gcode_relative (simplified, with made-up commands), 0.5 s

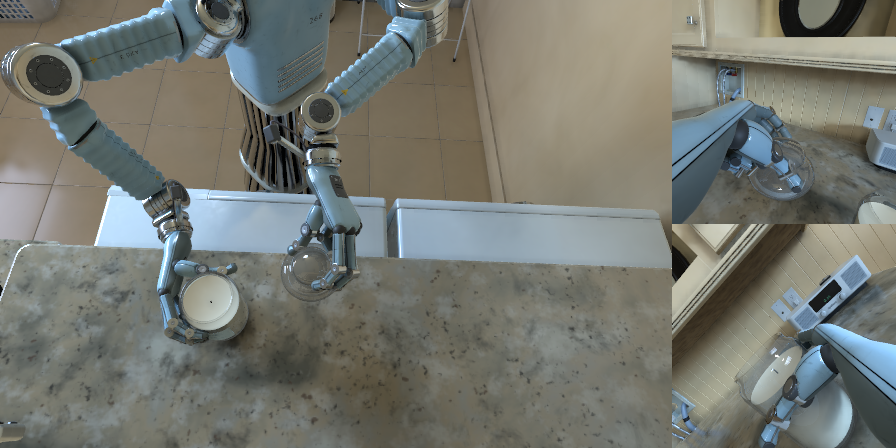R 443 -522 103, 89 44 -11, 45 -89 4, 108, tips 16 13 121, 24 143 128, 6 143 128, -12 145 123, -28 149 108. L 530 -368 214, 2 -74 -68, -98 12 -17, 63, tips 16 -49 129, 26 -128 128, 7 -129 127, -10 -65 58, -22 -63 51. Camera 701 -520 862, -27 33 -90, 69 72 5

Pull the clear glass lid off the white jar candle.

T1 G91 G1 X0.0 Y0.0 Z0.0 A0.0 B0.0 C0.0 S98.7
T2 G91 G1 X2.7 Y1.9 Z-99.3 A0.0 B0.0 C0.0 S48.3
